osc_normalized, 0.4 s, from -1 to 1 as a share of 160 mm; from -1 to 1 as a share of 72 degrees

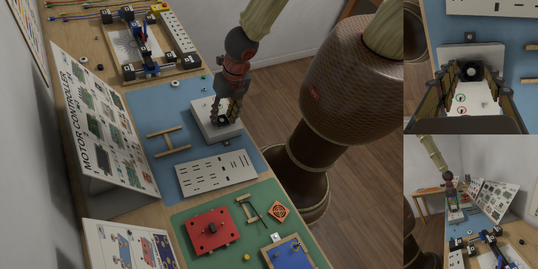R 555 34 73, 0 0 -100, 99 13 0, 49. Base. Camera 839 538 755, -24 -54 -81, -96 27 10

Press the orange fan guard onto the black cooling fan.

[-0.074, 0.298, 0.101, 0.002, -0.001, 0.039, 0.10, 0.000, 0.000, 0.000]
